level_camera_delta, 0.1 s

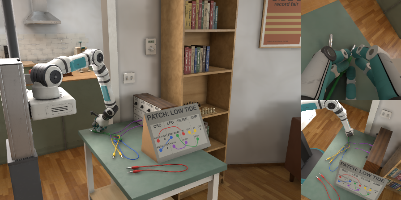R -412 706 1779, -57 70 43, 75 22 62, 22, tips 0 -14 147, 15 -5 147, 10 13 147, -15 22 147, -13 -1 141. Base. Camera 735, 0 27 96, 100 1 0

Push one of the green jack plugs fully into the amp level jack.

R503504495501500500499t500500500i499500500m500500500r500500500l484501506 B500500500
